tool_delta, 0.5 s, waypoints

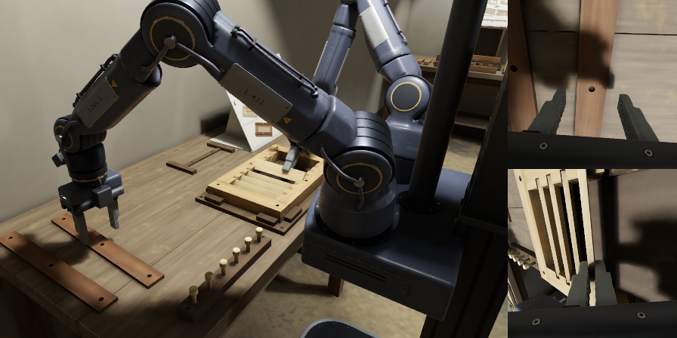R 107 459 938, -39 70 -60, 38 71 59, 6. L -314 472 647, 0 100 0, 60 0 80, 60. Base. Camera 1338, 1 44 90, 100 -2 0

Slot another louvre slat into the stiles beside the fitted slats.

R500500513500500500494 L500500500 B500500500
